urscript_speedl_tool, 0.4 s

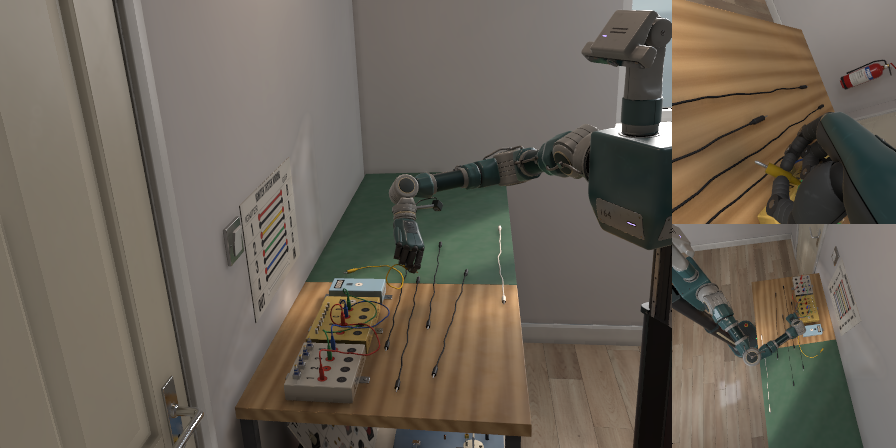R 128 745 1620, -27 96 -6, 27 1 -96, 1, tips 19 35 106, 19 55 108, 6 45 64, -10 43 56, -22 42 51. Base. Camera 851, -3 34 94, 100 8 0

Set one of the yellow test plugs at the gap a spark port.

speedl(in_tool([-0.105, 0.068, 0.007, 0.20, -0.51, 0.46]), a=5)
rq_move(255)
set_thumb([-0.001, 0.003, 0.000])
set_index([-0.001, -0.003, -0.001])
set_middle([0.000, 0.000, 0.000])
set_ring([0.000, 0.000, 0.003])
set_little([-0.001, -0.003, 0.002])
set_base([0.000, 0.000, 0.000])
